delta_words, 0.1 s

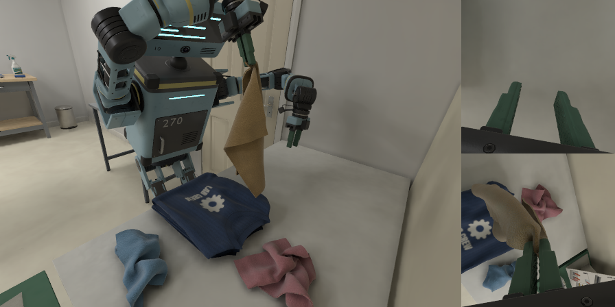R 50 21 618, 30 91 -30, 61 -42 -67, 5. L 286 356 872, -10 99 -9, 73 13 67, 39. Base. Camera 1353, 2 43 90, 100 -4 0

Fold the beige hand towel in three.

R near 1 tipaway 0 close 5 L near 1 B511533490
